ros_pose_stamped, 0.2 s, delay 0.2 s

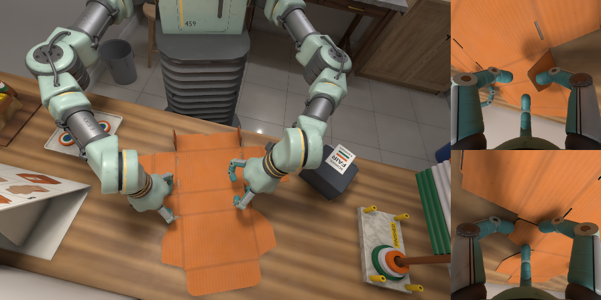R 633 -162 5, 0 20 -98, 1 98 20, 45, tips 0 -30 132, 27 15 133, -27 15 133. L 635 46 57, -1 -37 -93, 0 93 -37, 43, tips 0 27 132, 27 -16 133, -27 -16 133. Base. Camera 820 -80 633, -47 16 -87, 14 98 11
right_pose: {position: {x: 0.6335, y: -0.1618, z: 0.0051}, orientation: {x: 0.006, y: 0.995, z: 0.102, w: 0.001}}
right_gripper: {position: 0.0453}
right_thumb: {thumb_x: 0.0000, thumb_y: -0.0296, thumb_z: 0.1323}
right_index: {index_x: 0.0270, index_y: 0.0154, index_z: 0.1328}
right_middle: {middle_x: -0.0272, middle_y: 0.0155, middle_z: 0.1329}
left_pose: {position: {x: 0.6352, y: 0.0464, z: 0.0567}, orientation: {x: -0.001, y: -0.982, z: 0.186, w: 0.003}}
left_gripper: {position: 0.0433}
left_thumb: {thumb_x: 0.0000, thumb_y: 0.0265, thumb_z: 0.1317}
left_index: {index_x: 0.0270, index_y: -0.0157, index_z: 0.1328}
left_middle: {middle_x: -0.0270, middle_y: -0.0157, middle_z: 0.1329}
base: {forward: 0.0000, left: 0.0000, turn_left: 0.000}

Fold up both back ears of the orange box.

right_pose: {position: {x: 0.6322, y: -0.1598, z: 0.0030}, orientation: {x: 0.005, y: 0.994, z: 0.105, w: 0.000}}
right_gripper: {position: 0.0450}
right_thumb: {thumb_x: 0.0000, thumb_y: -0.0290, thumb_z: 0.1332}
right_index: {index_x: 0.0267, index_y: 0.0159, index_z: 0.1328}
right_middle: {middle_x: -0.0267, middle_y: 0.0159, middle_z: 0.1328}
left_pose: {position: {x: 0.6348, y: 0.0146, z: 0.0428}, orientation: {x: -0.002, y: -0.960, z: 0.280, w: 0.000}}
left_gripper: {position: 0.0467}
left_thumb: {thumb_x: 0.0000, thumb_y: 0.0315, thumb_z: 0.1337}
left_index: {index_x: 0.0272, index_y: -0.0159, index_z: 0.1330}
left_middle: {middle_x: -0.0272, middle_y: -0.0159, middle_z: 0.1330}
base: {forward: 0.0000, left: 0.0001, turn_left: 0.001}
